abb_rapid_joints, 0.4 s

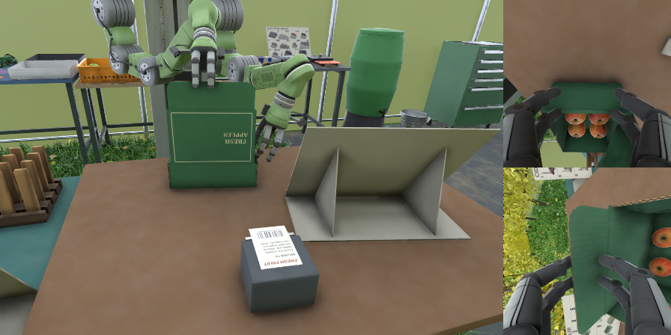R joints -48 16 56 62 4 -115 -110, 583 149 289, 76 1 -65, -65 -1 -76, 34, tips 18 -24 147, 18 25 146, -18 25 146, -18 -25 146. L joints 26 -5 82 30 82 -150 -137, 495 315 88, 1 -35 -94, 100 1 1, 78, tips 19 47 146, 18 -47 147, -18 -48 146, -18 47 146. Torso joints 642. Base. Camera 1396 204 486, -89 8 -45, 7 100 3
T_ROB_R: MoveAbsJ [-47.8,15.9,55.9,61.8,4.3,-115.1,-109.9], vmax, fine, tool0;
T_ROB_R: g_MoveTo 33.8;
T_ROB_R: Set_thumb [18.5,-24.5,146.5];
T_ROB_R: Set_index [18.4,25.3,146.3];
T_ROB_R: Set_middle [-18.4,25.1,146.2];
T_ROB_R: Set_ring [-18.4,-25.1,146.2];
T_ROB_L: MoveAbsJ [26.4,-5.4,81.5,29.8,81.7,-149.6,-137.4], vmax, fine, tool0;
T_ROB_L: g_MoveTo 78.1;
T_ROB_L: Set_thumb [18.8,47.0,146.3];
T_ROB_L: Set_index [18.4,-47.1,146.6];
T_ROB_L: Set_middle [-18.4,-48.5,146.2];
T_ROB_L: Set_ring [-18.4,46.7,146.4];
Set_torso [641.6];
Set_base [0.0,0.0,0.0];

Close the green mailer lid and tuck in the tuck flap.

T_ROB_R: MoveAbsJ [-49.6,13.4,56.5,65.0,0.6,-113.7,-110.3], vmax, fine, tool0;
T_ROB_R: g_MoveTo 21.5;
T_ROB_R: Set_thumb [18.5,-17.1,146.5];
T_ROB_R: Set_index [18.4,20.2,146.3];
T_ROB_R: Set_middle [-18.4,20.0,146.2];
T_ROB_R: Set_ring [-18.4,-20.0,146.2];
T_ROB_L: MoveAbsJ [26.0,-5.7,80.5,30.7,80.6,-148.9,-137.8], vmax, fine, tool0;
T_ROB_L: g_MoveTo 78.4;
T_ROB_L: Set_thumb [18.8,47.2,146.3];
T_ROB_L: Set_index [18.4,-47.2,146.5];
T_ROB_L: Set_middle [-18.4,-46.4,147.1];
T_ROB_L: Set_ring [-18.4,48.8,147.3];
Set_base [0.1,0.0,0.0];
